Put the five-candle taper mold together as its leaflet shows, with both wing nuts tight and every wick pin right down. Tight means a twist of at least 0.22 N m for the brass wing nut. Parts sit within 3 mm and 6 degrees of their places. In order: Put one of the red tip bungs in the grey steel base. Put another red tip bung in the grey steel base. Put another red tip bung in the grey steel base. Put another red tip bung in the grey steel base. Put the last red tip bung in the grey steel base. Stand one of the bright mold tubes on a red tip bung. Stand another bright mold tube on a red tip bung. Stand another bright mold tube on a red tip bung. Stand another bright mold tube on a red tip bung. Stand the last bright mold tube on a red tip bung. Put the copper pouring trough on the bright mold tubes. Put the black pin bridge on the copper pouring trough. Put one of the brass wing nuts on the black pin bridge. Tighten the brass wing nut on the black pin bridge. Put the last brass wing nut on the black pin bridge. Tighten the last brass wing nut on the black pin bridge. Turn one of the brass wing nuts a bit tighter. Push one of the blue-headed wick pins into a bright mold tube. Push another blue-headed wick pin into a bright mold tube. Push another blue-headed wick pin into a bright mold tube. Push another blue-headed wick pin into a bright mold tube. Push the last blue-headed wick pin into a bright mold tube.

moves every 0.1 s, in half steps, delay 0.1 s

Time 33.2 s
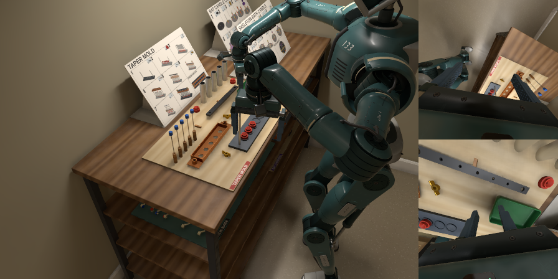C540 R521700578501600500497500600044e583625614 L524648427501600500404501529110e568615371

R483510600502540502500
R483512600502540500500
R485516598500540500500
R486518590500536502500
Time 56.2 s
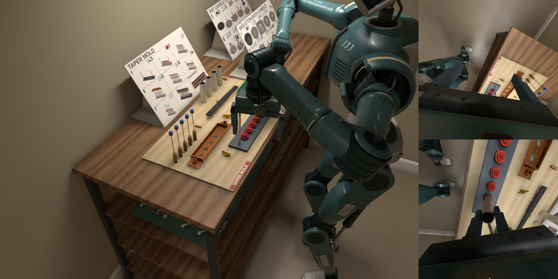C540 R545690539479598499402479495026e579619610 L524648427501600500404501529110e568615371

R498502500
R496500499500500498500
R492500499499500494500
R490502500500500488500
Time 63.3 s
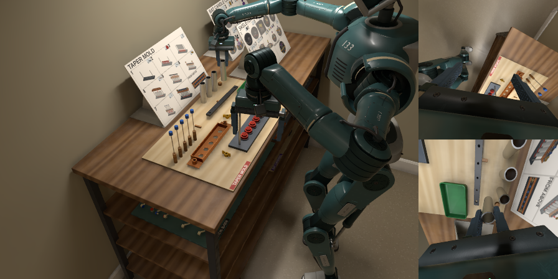C540 R505683594504600500401504513026e577620609 L524648427501600500404501529110e568616371

R538460406499500492500
R538460404499500492500
R538460404499500492500
R538460404497500492500
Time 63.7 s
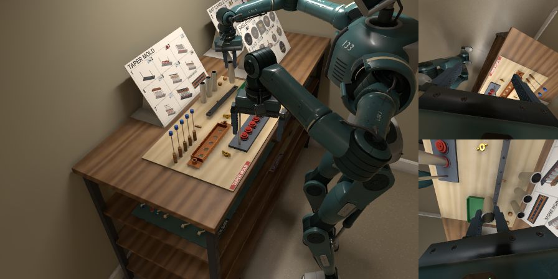C540 R513675576509600500401509513026e577616608 L524648427501600500404501529110e568616371

R538460404497500492500
R538460406499500492500e479474473
R538460406499500492500e479474471
R538462406499500492500e476476466
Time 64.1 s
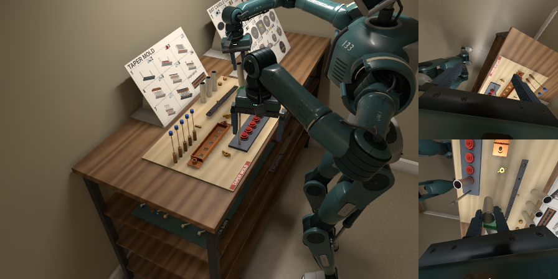C540 R521667555514599498402514513026e573612604 L524648427501600500404501529110e568616371

R538464404499500492500e473478460
R536476408499500492500e472482458
R528518428499500494500
R520564450
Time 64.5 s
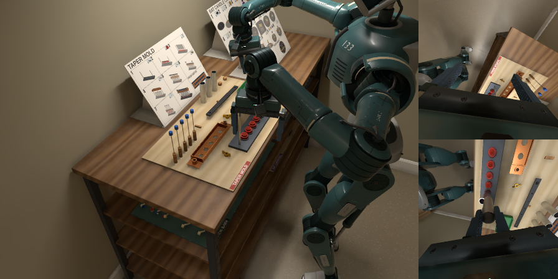C540 R529661536519598498403519513026e568607596 L524648427501600500404501529110e568616371

R510594476498500498500
R503602493
R500590500
R500568500
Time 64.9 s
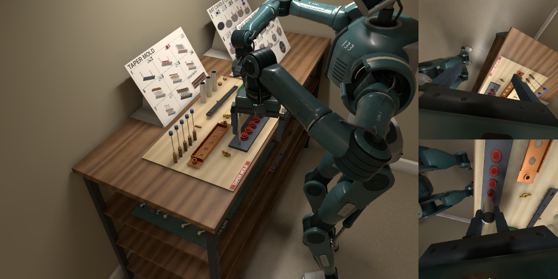C540 R531683531521598497403521513026e564618593 L524648427501600500404501529110e568616371

R500536500
hold
hold
hold
R498506500
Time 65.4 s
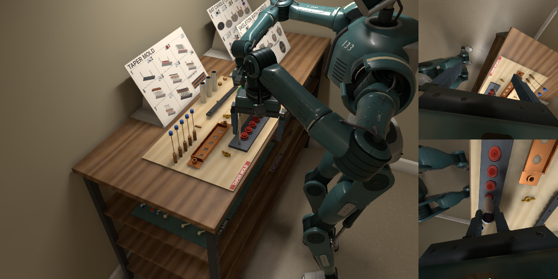C540 R532688531520598497403520513026e564620593 L524648427501600500404501529110e568616371

R498514500
R500514500
R500508500498500500500
R502504500
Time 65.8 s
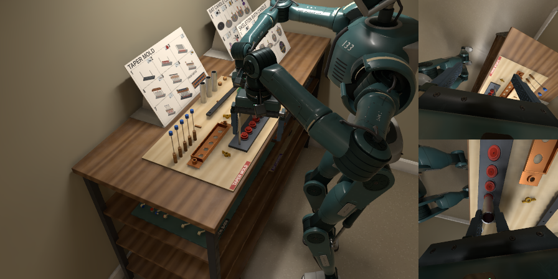C540 R531690531520598497403521513026e563622593 L524648427501600500404501529110e568616371

R504502499
R506500499500500502500
R508500499501500506500
R510500498502500512500
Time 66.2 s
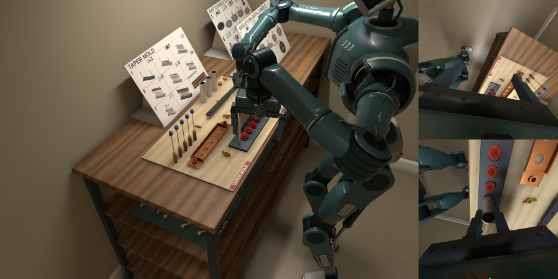C540 R532691531520598496403520512026e564622594 L524648427501600500404501529110e568616371

R510500498503500516500
R510502498503500518500
R512504498504500520500
R510506500503500516500
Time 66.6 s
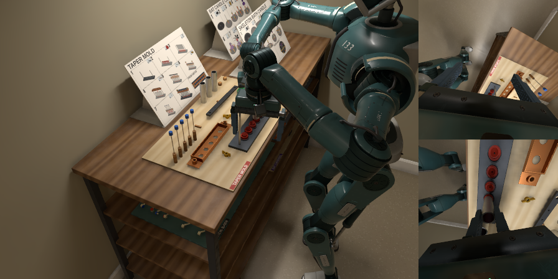C540 R534691530509600498401509513026e566620596 L524648427501600500404501529110e568616371

R506506499500500510500e505494507
R502506500
hold
R500502500500500500500
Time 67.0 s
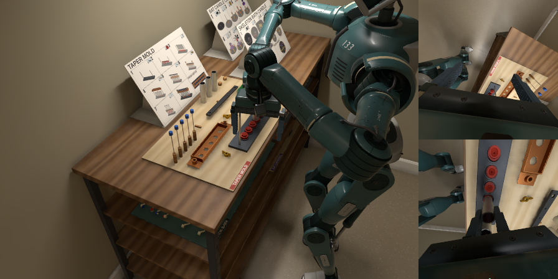C540 R536693530500600499401500513026e567619597 L524648427501600500404501529110e568615371

hold
R500500500
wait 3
R500500500500500500514 L491490495
R500498500500500500511 L479484487
R500480500 L459502475500502500500
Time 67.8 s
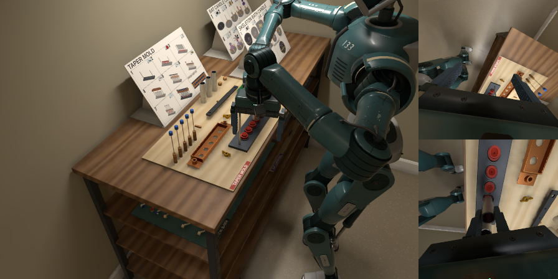C540 R536693530500600499401500513032e567619598 L523647426501600500404501529110e568615372

R500458500 L438526462
R498436500 L427538456
R500420500 L427540454
R500414500 L427540456
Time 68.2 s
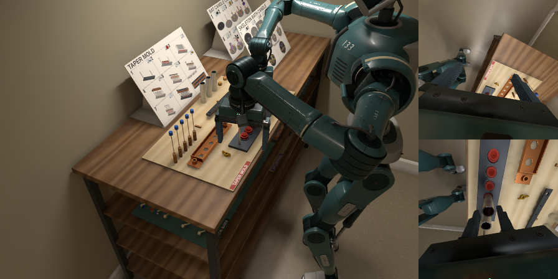C540 R536684530500600499401500513037e568615598 L512651419501600500405501530110e566616373

R500416500 L429538458
R500428500 L441532464
R500446500 L457524473
R500472500 L477514484
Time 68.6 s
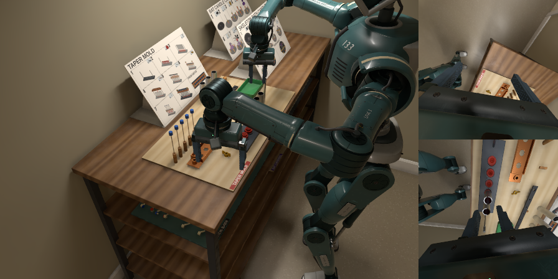C540 R536665530500600499401500513037e570606599 L496660409502600500405502530110e560617376

R500492500 L491504495
hold
R500500500
hold
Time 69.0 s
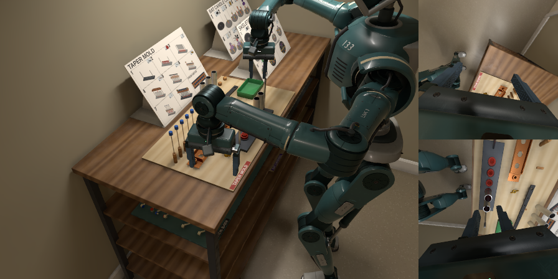C540 R535663530500600499401500513037e570606598 L494661408501600500405501530110e560617376

B501503500
B503507500
B505513500
B506518500
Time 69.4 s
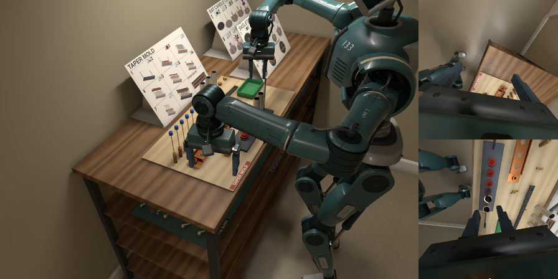C540 R535663529500600499401500513037e569606597 L493660407501600499405501530110e559617375

B508523500
B510527500
B511530500
B512533500
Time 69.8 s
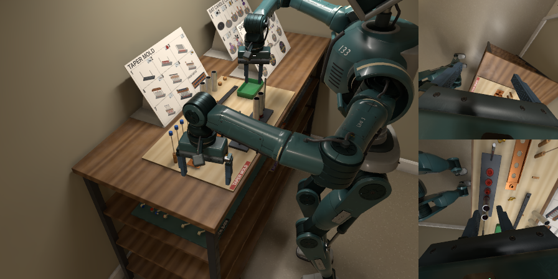C540 R528663519500600499401500513037e562606586 L487661397501600499405501530110e552617363

B513535500
B513536500
B513536499
B513536499
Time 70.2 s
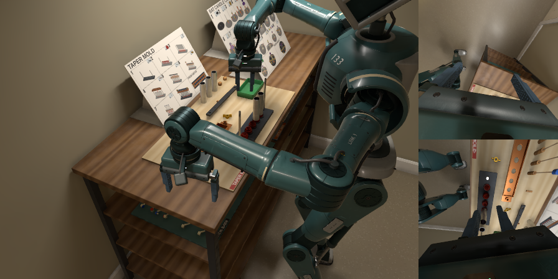C540 R521663507500600499401500513037e555606575 L479661385501600500405501530110e545617353

B513535500
B512533500
B511530500
B510526500
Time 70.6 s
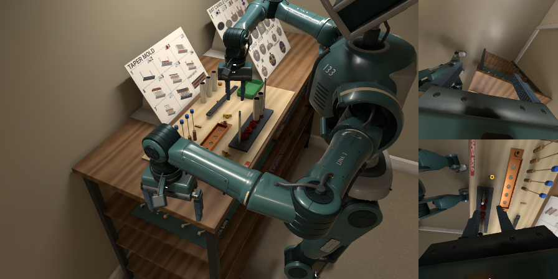C540 R511663492500600499401500513037e544606559 L469661370501600500405501530110e534617337

B508522500
B506518500
B504513500
B503507500
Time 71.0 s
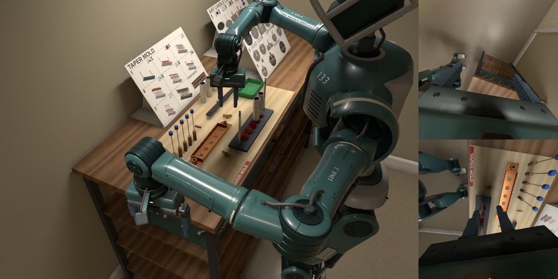C540 R505663484500600499401500513037e540606552 L464661362501600500405501530110e529617329

hold
hold
hold
hold
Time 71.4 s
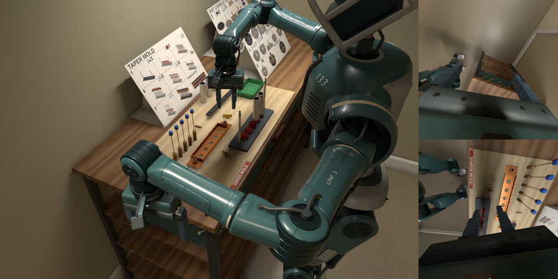C540 R505663483500600499401500513037e539606551 L463661361501600500405501530110e529617329

hold
hold
R497506527500500500504
R496512556
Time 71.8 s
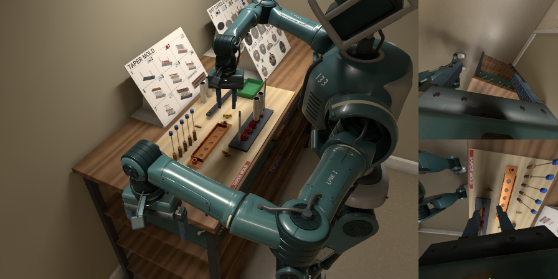C540 R505663483500600499401500513037e539606551 L463661361501600500405501530110e529617329

R492516581
R491520595
R490522603
R490522605
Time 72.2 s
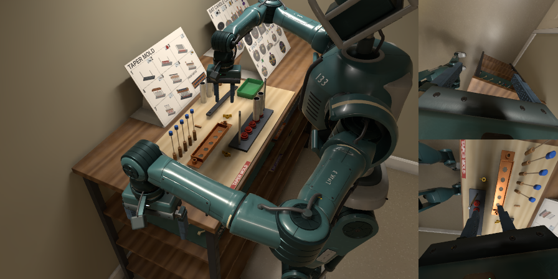C540 R503666499500600499401500513041e547609561 L463661361501600500405501530110e529617329

R490522605e552514540
R490520603502500500500e548508532
R488520604
R490522603
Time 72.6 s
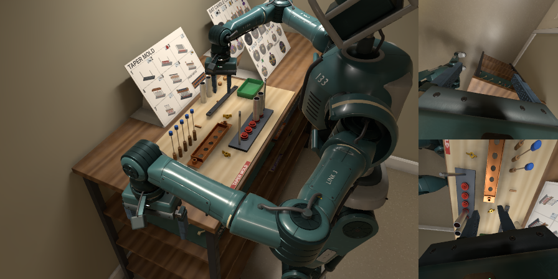C540 R501671522500600499401500513041e559613570 L463661361501600500405501530110e529617329

R490522603
R490520603
R490520603
R490520603
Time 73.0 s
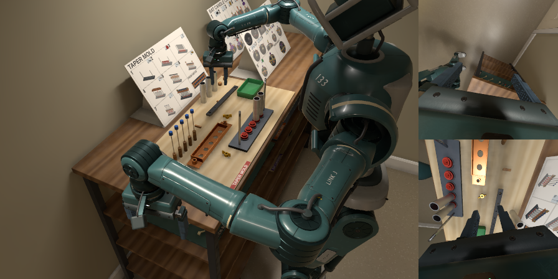C540 R498675545500600499401500513041e567617575 L463661361501600500405501530110e529617329

R490522601
R490522603e507504503
R490522603
R488520602
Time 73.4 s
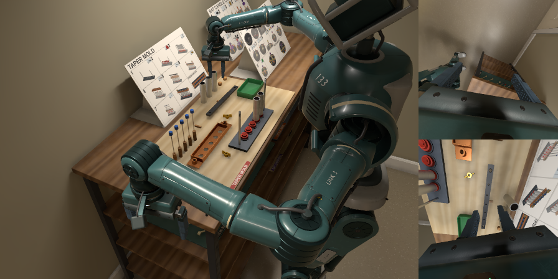C540 R496680567500600499401500513041e571619577 L463661361501600500405501530110e529617329

R488522602
R489520599
R491518585
R493512564502500502500
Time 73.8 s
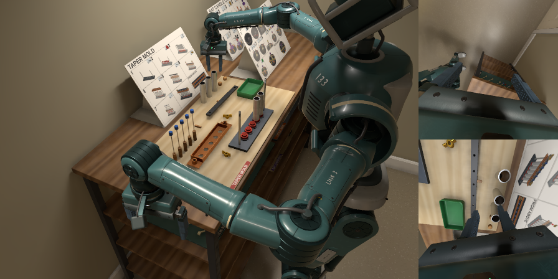C540 R493685592500600499401500513041e565622574 L463661361501600499405501530110e529617329

R496506533
hold
R498500498
hold
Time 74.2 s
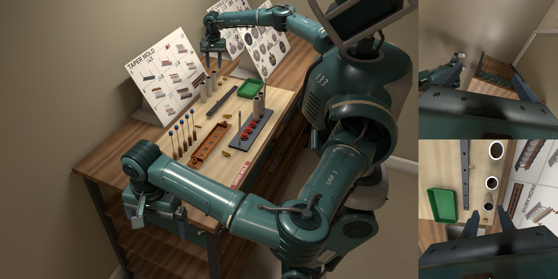C540 R493686599500600500401500513041e563623574 L463661361501600500405501530110e529617329

R498502500
R498514500
R498530498
R498544498
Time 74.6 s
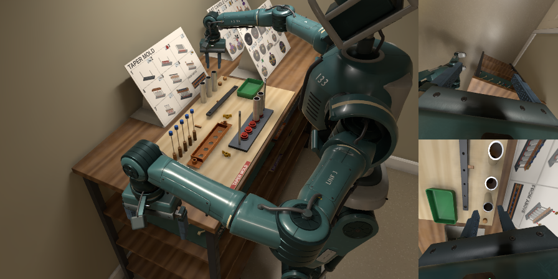C540 R492688599500600500401500513041e563624573 L463661361501600500405501530110e529617329

R500550500
R500540500
R500524500
R500510500
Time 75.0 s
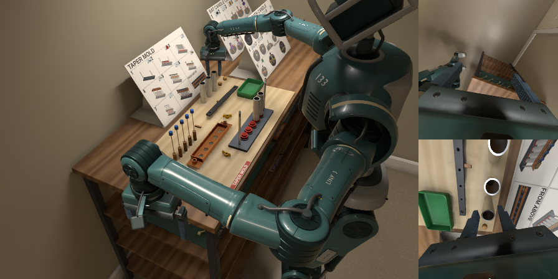C540 R492697599500600500401500513041e562628573 L463661361501600500405501530110e529617329

hold
hold
R500500500500500500474
hold
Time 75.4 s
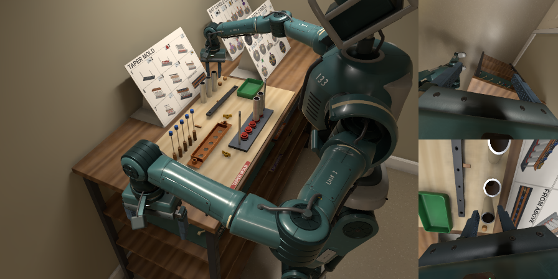C540 R492698598500600500401500513041e561628573 L463661361501600500405501530110e529617329

hold
hold
hold
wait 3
R498488500
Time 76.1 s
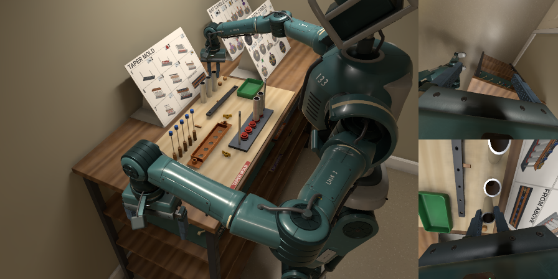C540 R492698598500600500401500513026e561628573 L463661361501600500405501530110e529617329

R499474496
R507454482500500498500
R516440465
R526442441499500496500
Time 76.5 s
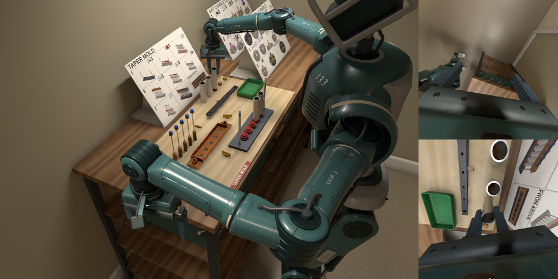C540 R493691596500600500401500513026e563626574 L463661361501600499405501530110e529617329

R537454420499500492500e544468517
R541460411499500492500e541474515
R541460409497500492500
R541462409497500492500
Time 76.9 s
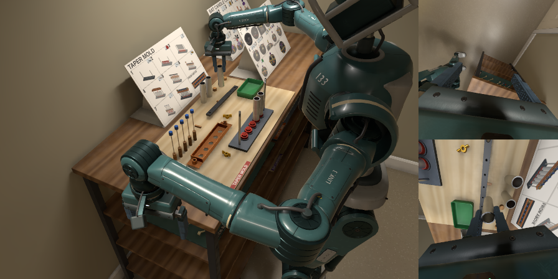C540 R501681579505600500401505513026e573620578 L463661361501600500405501530110e529617329

R539462410499500492500
R539460410498500490500
R541460409496500491500
R541460409497500492500
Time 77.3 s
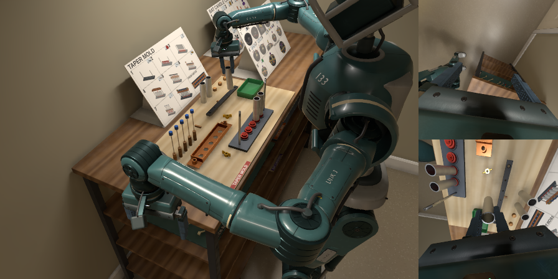C540 R509673560510599499401510513026e577617579 L463661361501600499405501530110e529616329

R540460407499500492500
R540460407499500492500e489478494
R538462408499500492500
R540468407498502490500
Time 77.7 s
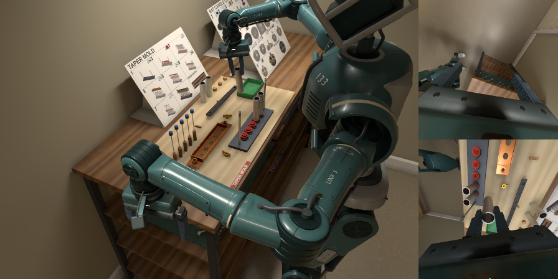C540 R520663538516599498402516513026e576613578 L463661361501600500405501530110e529617329

R539480410496500491500
R528522430497500494500
R519568456
R509596480497500496500e485526497
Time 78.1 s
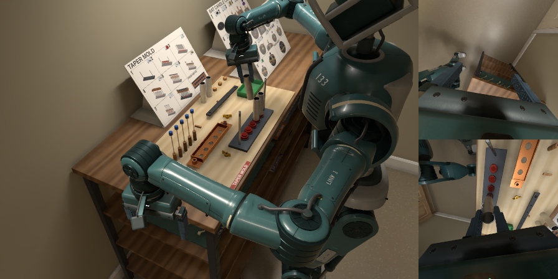C540 R526668523520598498403520513026e570614576 L463661361501600500405501530110e529617329

R503600493
R500584498500500500500
R500564498
R500534500
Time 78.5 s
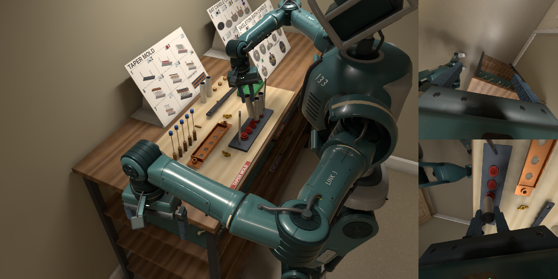C540 R527685522521598497403521512026e569618576 L463661361501600500405501530110e529617329

hold
hold
R500498500
R500500500
R498508500
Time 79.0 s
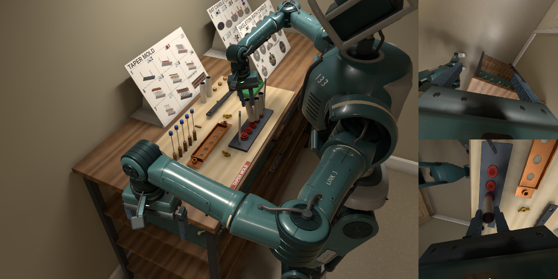C540 R527688522520598497403521512026e568620576 L463661361501600500405501530110e529617329

R498514500
R500512500
R500508500
R502504500
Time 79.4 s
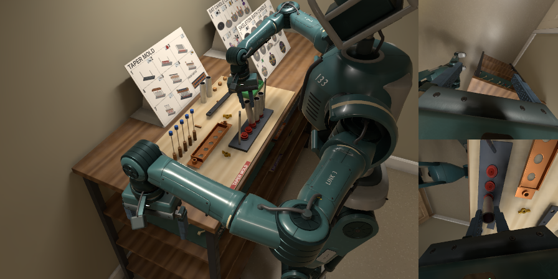C540 R527690522521598497403521512026e568621576 L463661361501600500405501530110e529617329

R504502499
R506500499498500502500
R508500499499500506500
R510500500502500512500
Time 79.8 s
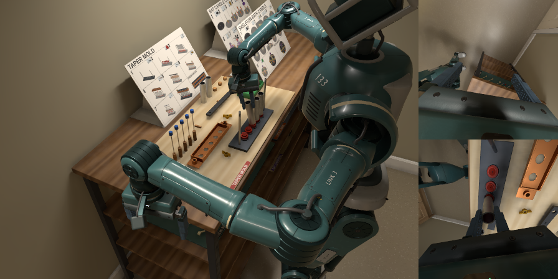C540 R528691522518598496403519512026e570622576 L463661361501600500405501530110e529617329

R510500500503500516500
R512502498503500518500
R512504498503500518500
R510506498503500516500
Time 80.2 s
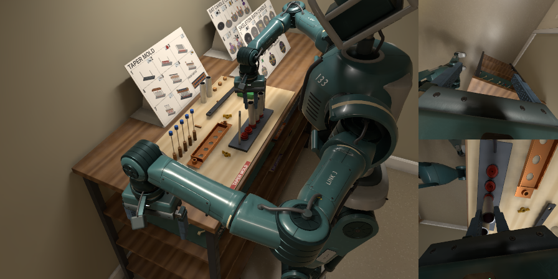C540 R530691522507600498401507512026e574622578 L463661361501600500405501530110e529617329

R506508499502500510500
R502506500501500506500
hold
hold
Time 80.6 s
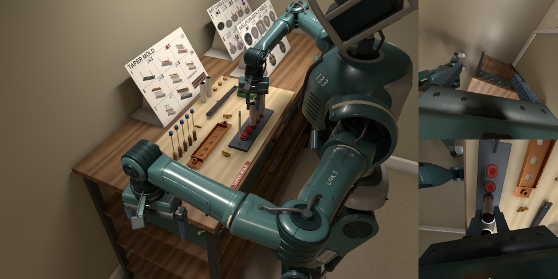C540 R531692521500600500401500512026e578623579 L463661361501600500405501530110e529617329

hold
R500500500
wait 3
R500500500500500500515
R500500500500500500511
hold
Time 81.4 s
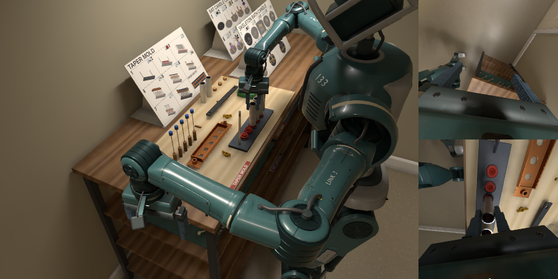C540 R531692521500600499401500512036e578623579 L463661361501600500405501530110e529617329

hold
R500492500
R500468500
R495446507
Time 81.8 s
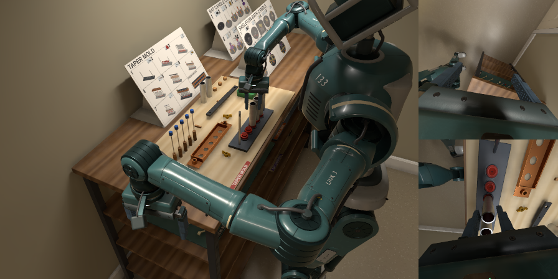C540 R531691521500600499401500512037e578623579 L463661361501600500405501530110e529617329

R485430521
R472436539
R456470563
R445500581500500500504
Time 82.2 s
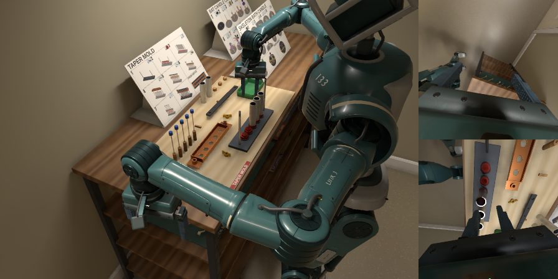C540 R527678528500600499401500512037e581619580 L463661361501600500405501530110e529617329

R442512585
R442514585
R442514585502500500500e485498497
R440512586e477496494
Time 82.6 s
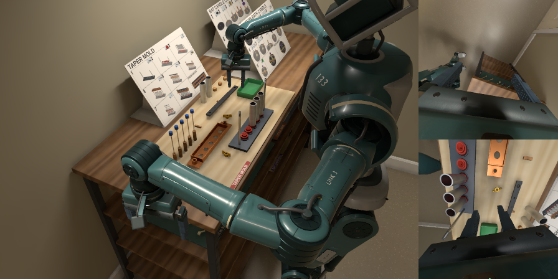C540 R514680546500600499401500513041e582620580 L463661361501600500405501530110e529617329

R440512586e472498493
R442516584
R442516584
R440514586
